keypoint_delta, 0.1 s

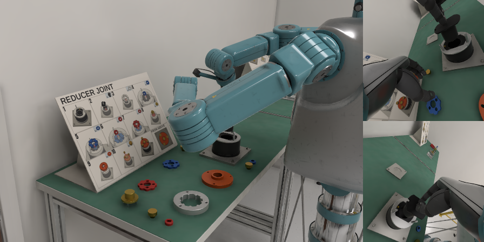R 179 424 1220, 0 100 0, 63 0 77, 0, tips 15 35 124, 16 54 126, 6 45 63. L 31 486 1141, 0 100 -1, 3 -1 -100, 50, tips 15 -14 124, 21 -79 125, 4 -79 125. Base. Camera 589, 1 36 93, 100 -3 0

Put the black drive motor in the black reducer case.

R500517500500500500500500500t502512496i502488495m500500500 L500500500500501504501501495t500500500i500501500
